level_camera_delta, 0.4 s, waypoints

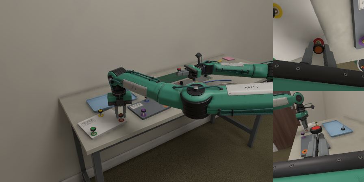R 237 444 1069, -93 1 -37, -37 0 93, 5. L -92 548 804, 0 100 0, 99 0 12, 24. Camera 590, -1 46 89, 100 3 0

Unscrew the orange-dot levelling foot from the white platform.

R500500500500500500499 L500500500500443499496
